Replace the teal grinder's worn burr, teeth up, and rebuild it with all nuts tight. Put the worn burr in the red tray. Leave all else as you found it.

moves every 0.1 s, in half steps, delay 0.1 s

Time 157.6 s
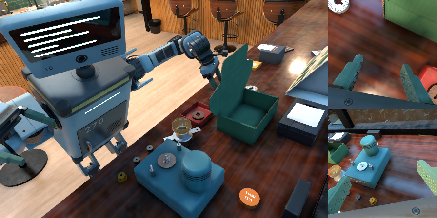C537 R418585343589543486481507402110e320616327 L556640477541591494453515413063e510614549

L588508562
L586512560498498499500
L586514553491500501500
L583516544486502504500
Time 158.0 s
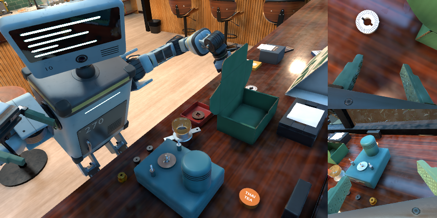C537 R418585342589543486481507402110e320616327 L575642489540591493454513412063e507616551

L576520533484504504500
L565522520485504502500
L554522508487502500500
L542520498489502501500
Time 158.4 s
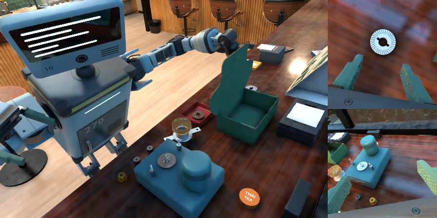C537 R418585343589543486481507402110e320616327 L589647495537591483452503412063e509615550

L530518492
L520514489496500499500
hold
hold
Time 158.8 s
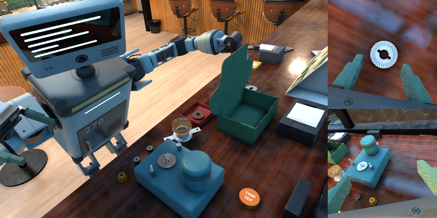C537 R418585342589543486481507402110e320616327 L594650493537591479451500413063e511614548

hold
L506504494500512500503
L512510489502526501500
L512516487502532501500
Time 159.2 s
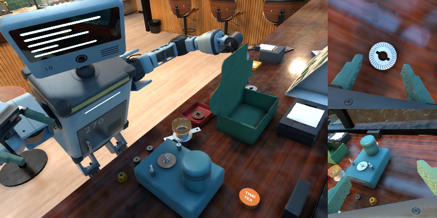C537 R417585343589543485481507402110e320616327 L595651492535591476443500418066e512614547

L512518487500532500500
L512520489500530500500
L512526489500528500500
L508532494498518499500
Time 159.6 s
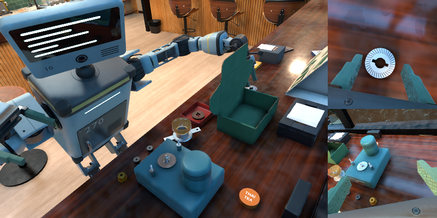C537 R418585343589543485481507402110e320616327 L597655489528591469426500433066e515613543

L503534497499508498500
L500528500
L500520500500500500500
L500512500
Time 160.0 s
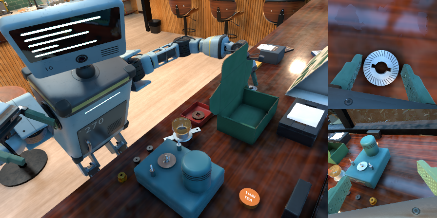C537 R418585343589543486481507402110e320616327 L598662489527591468424500435066e515614543

hold
hold
hold
L500500500500500500478
hold
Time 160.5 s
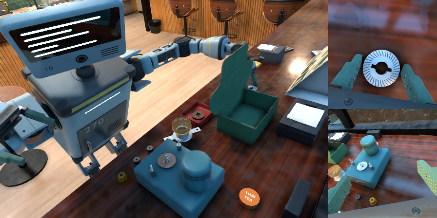C537 R418585342589543486481507402110e320616327 L598662489527591468424500435065e515614543

hold
hold
L495494503
L487482509
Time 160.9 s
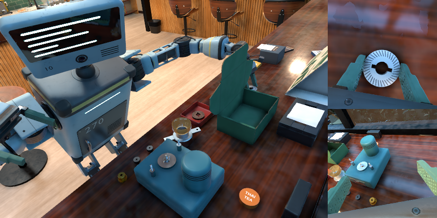C537 R418585342589543486481507402110e320616327 L598662489527591468424500435056e514614544

L464474510
L432474502
L414474486500498500500
L409474468
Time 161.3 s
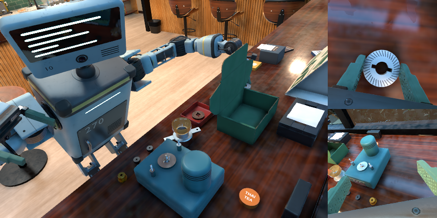C537 R418585343589543486481507402110e320616327 L585657489528590468424500435056e507616551

L410474454499498502500
L411476444e484508512
L415476436499498502500e496506501
L418476433e506498494
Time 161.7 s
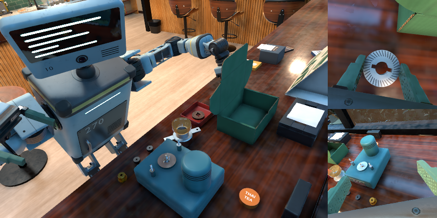C537 R418585342589543486481507402110e319615327 L566651478528591468425500433056e503618555

L421476430500498500500e514490488
L423476429500498500500e521488479
L426476427499498502500
L427478425499498502500
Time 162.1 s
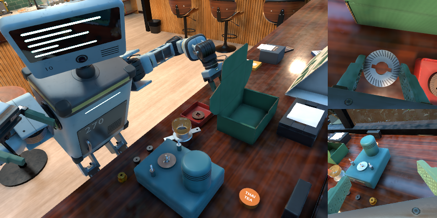C537 R418585342589543486481507402110e319615327 L549646463529591469427500432056e508615551

L427480425500498500500
L427478423500498500500
L430478422499496502500e548464433
L432480421e548454425
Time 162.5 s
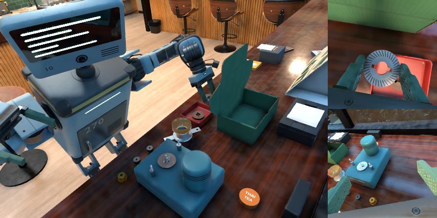C537 R418585343589543485481507402110e320616327 L533642447529591470428500430056e518609539

L433480419500498500500
L431480418500498500500
L433480417500496500500
L435480418e527450389
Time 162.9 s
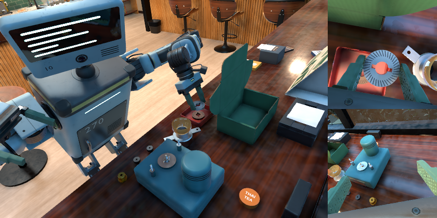C537 R418585343589543485481507402110e320616327 L518638429530591471430501429056e528599517

L438482416498498501500e515452388
L438482416498498501500e506456385
L438484414500498500500e498458382
L441484413500498500500e487460383
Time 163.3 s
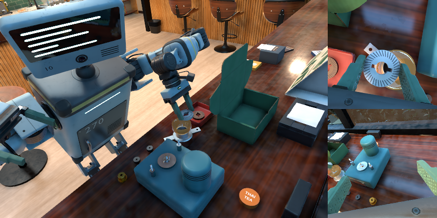C537 R418585343589543485481507402110e319615327 L505634411531591471431500427056e530589491

L443484412e478466387
L446486410498498499500e472474391
L448490411e467480396
L454490411498498499500e462484405
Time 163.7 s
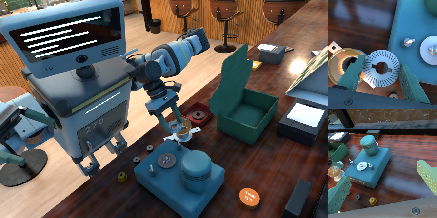C537 R418585342589543485481507402110e320615327 L493631391531591472433501426056e524583467

L463494416e461490415
L471500422499498502500e465498429
L483502432
L496506444
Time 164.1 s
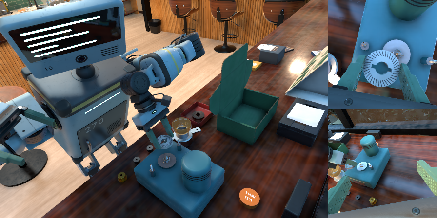C537 R418585342589543485481507402110e320615327 L486631374531591473434500425056e516582451

L505508457
L511510472
L511508485
L506504494
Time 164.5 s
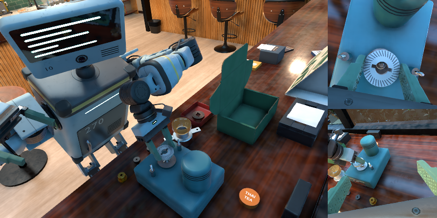C537 R418585342589543485481507402110e320615327 L487633367531591472434500425056e514584446

hold
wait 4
L500502500
L500508500
L499510502
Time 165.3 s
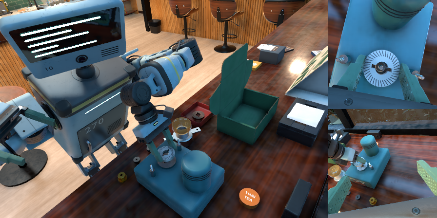C537 R418585342589543486481507402110e320616327 L488634367531591472434500425056e514584446

L499510502
L500510500
L498510499
L498510499
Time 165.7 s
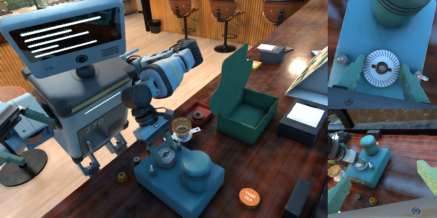C537 R418585342589543486481507402110e320616327 L488636367531591472434500425056e515585446

L500510500
L500510500
L500510500
L500510500
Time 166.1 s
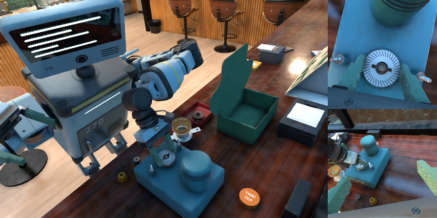C537 R418585342589543486481507402110e320616327 L487639367531591472434500425056e515587445

L500510500
L500510500
L500508500
L500508500
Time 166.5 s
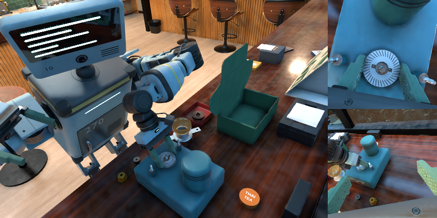C537 R418585343589543485481507402110e320616327 L488640367531591472434500425056e515587445

L500508500500500500500
L500500500
hold
hold
hold
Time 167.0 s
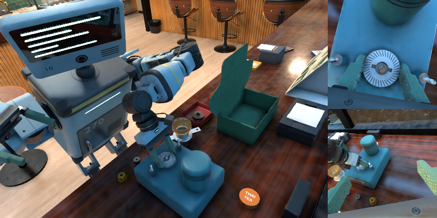C537 R418585342589543486481507402110e320616327 L488640367532591472434500425056e515587445

hold
hold
L500500500500500500510
hold
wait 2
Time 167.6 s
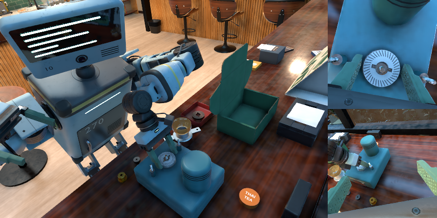C537 R418585342589543486481507402110e320616327 L488641367532591472434500425066e515587445

L500496500
L499478502499498504500
L496460501498496508500
L485448500493494517500
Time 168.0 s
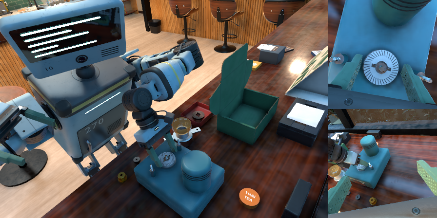C537 R418585342589543486481507402110e320616327 L487636367530591471435497424066e515586446

L471444498486492525500
L459456498483490528500
L447476496483488528500
L437494495484486526500
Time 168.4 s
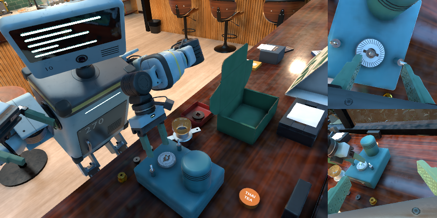C537 R418585343589543486481507402110e320616327 L479627366514592463443476421066e517585449

L430508496484482524500
L425524498491478524500
L425536500497474522500
L429542501505474518500
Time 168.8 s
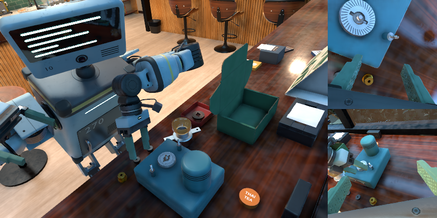C537 R418585343589543486481507402110e320616327 L463631366505590457463462415066e515588444

L436546504512474516500e469506457
L448544507521478513500e469506459
L458538508527482508500e465506458
L466536508532486505500
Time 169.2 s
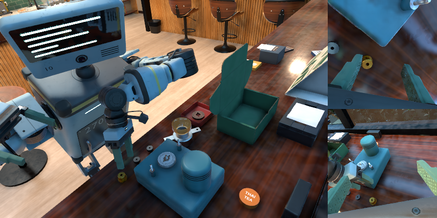C537 R418585343589543485481507402110e320615327 L451640367502596471481472406066e507589435

L470534508532488504500
L474536509532490505500
L479534508528492504500
L486530506520494502500
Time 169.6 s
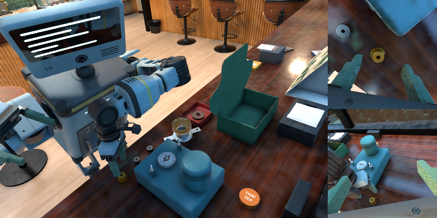C537 R418585342589543485481507402110e320616327 L445648369501600494489495401066e500593426

L491524503512496502500
hold
hold
L502500501500498500500
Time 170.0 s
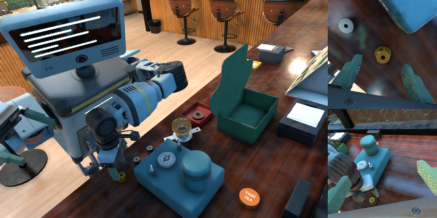C537 R418585342589543486481507402110e320616327 L444651370500600500491500400066e498595425

hold
L501504498500500500476
L499518498
L498532499
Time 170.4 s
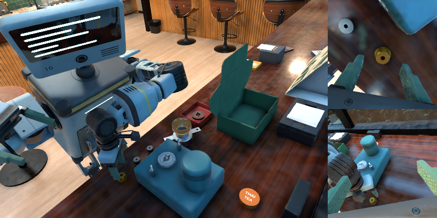C537 R418585343589543485481507402110e320616327 L444653369500600500492500400046e498596424

L500538500
L500536500
L500530500
L498522499
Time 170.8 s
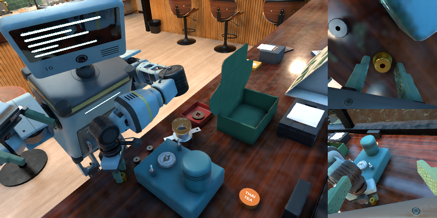C537 R418585342589543486481507402110e320616327 L444660369500600500492500400042e499600424

hold
L500502500
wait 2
L500500500500500500478
hold
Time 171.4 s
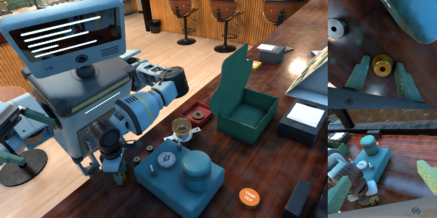C537 R418585342589543485481507402110e320616327 L444662369500600500492500400042e499601423

hold
hold
L500496500
L501478498498498499493
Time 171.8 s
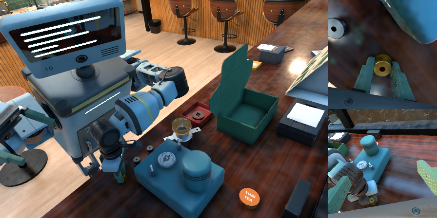C537 R418585342589543486481507402110e320616327 L444662369500600500492500400026e499600423

L502458499494494500500
L507442496483490501504
L516432495476486503500
L525432493474482504500
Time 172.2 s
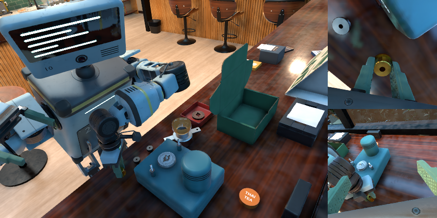C537 R417585342589543486481507402110e320616327 L446650368500599489499489401026e502594428

L536436492474478503500
L550436494480474502500
L562438496488470505500
L574446497494466505500
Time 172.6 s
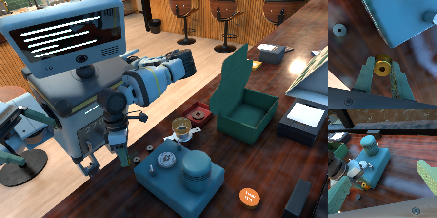C537 R418585342589543486481507402110e320616327 L456636367501597474519474405026e509588437

L582456498501466502500
L582468500511470503500
L577480502519474506500
L570490504524478505500
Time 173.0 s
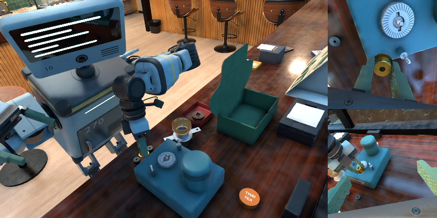C537 R418585343589543486481507402110e320616327 L473629367503598481541482411026e512585442

L563500505525482506500
L551510503522486504500
L541516504516490503500
L524518503510494501500
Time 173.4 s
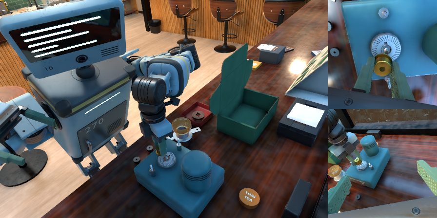C537 R418585342589543485481507402110e320616327 L485630368501600498551498414026e512587441

L512518502506496502500
hold
hold
L500500500
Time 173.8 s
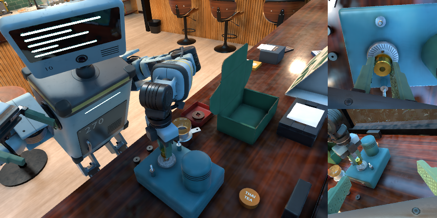C537 R418585342589543485481507402110e320616327 L487633368500600500553500415026e512589440

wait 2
L501500498
hold
L500504500
L500508500
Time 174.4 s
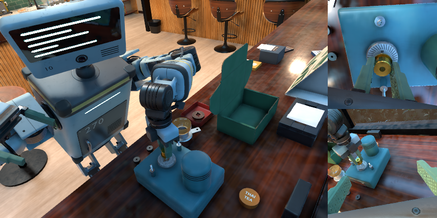C537 R418585342589543486481507402110e320616327 L487633368500600500552500415026e512589440

L500510500
L500508500
L500510500
L500510500
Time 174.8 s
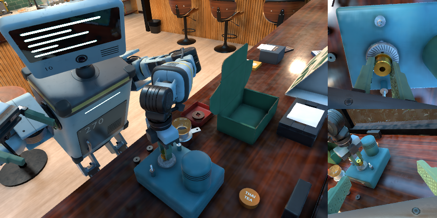C537 R418585342589543486481507402110e320616327 L487635368500600500553500415026e512590440

L500510500
L500510500
L502510501
L502512501
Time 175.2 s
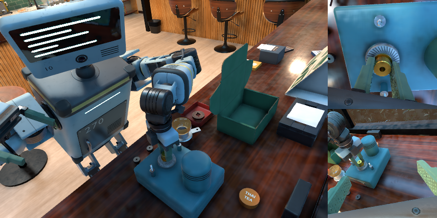C537 R417585343589543485481507402110e320616327 L486637368500600500552500415026e513591440

L500500500
L502500501
hold
hold
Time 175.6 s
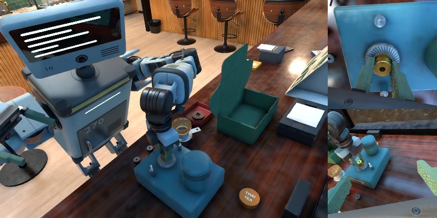C537 R417585342589543486481507402110e320616327 L486637368500600500552500415026e513591440

hold
hold
L502500501500506500500
L502500501500544500500
L502500501500586500500
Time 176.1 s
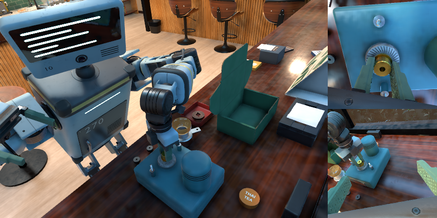C537 R417585342589543485481507402110e320616327 L486637368500600500540500409026e513591440

L502500501501606498500
L502500501501610498500
L502500501500610500500
L502500501500610500500
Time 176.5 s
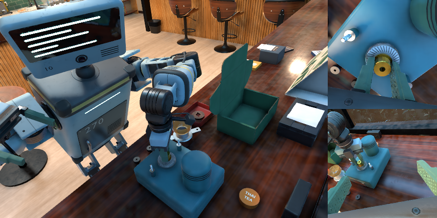C537 R417585342589543486481507402110e320616327 L486637368500600500461500408026e513594439

L502500501498610499500
L502502501498612499500
L502502501501612498500
L502502501501610498500
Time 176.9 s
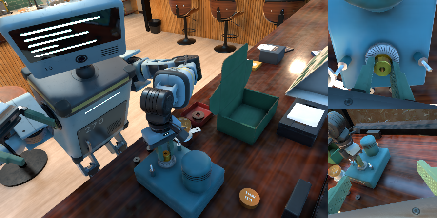C537 R417585342589543485481507402110e320616327 L486637368500600500406500467026e514597438

L502502501500610500500
L502502501500610500500
L502502501498610499500
L502502501498610499500e501496502
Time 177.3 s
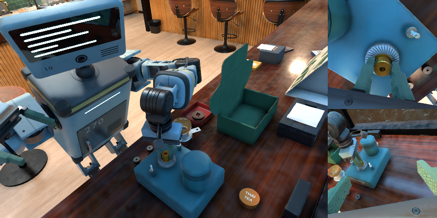C537 R417585342589543486481507402110e320616327 L486637368500600500412500547026e514599438

L502502501501610498500e500480508
L502502501501610498500
L502502501501612498500
L502502501499612498500
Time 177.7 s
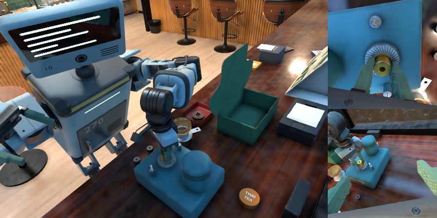C537 R417585342589543486481507402110e320616327 L486637368500600500476500597026e514598438

L502502501498610499500
L502502501500610500500e501500502
L502502501501610498500e499486504
L502502501501610498500
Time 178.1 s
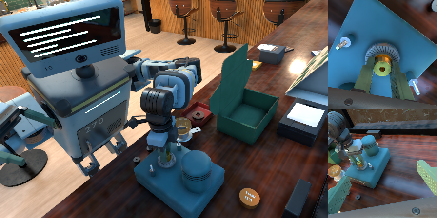C537 R417585342589543485481507402110e320616327 L486637368500600500555500583026e514598438

L502502501500610500500
L502502501500604500500
L502502501501564498500
L502502501500522500500
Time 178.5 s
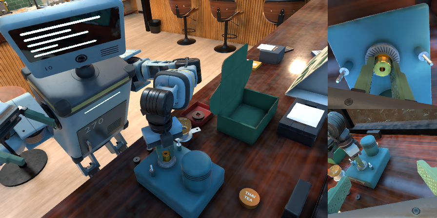C537 R417585342589543486481507402110e320616327 L486637368500600500596500529026e514599438

L502502501500504500500
hold
L500500500
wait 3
L502500501500454500510e500474508
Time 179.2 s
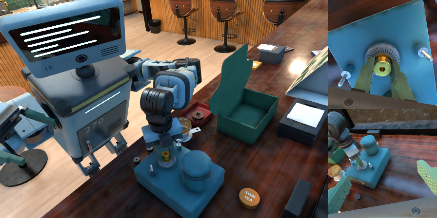C537 R418585342589543486481507402110e320616327 L486637368500600500596500527026e514599438

L502502501500408500507
L502502501500390500500
L500500500500390500500
L500500500500390500500e497482503
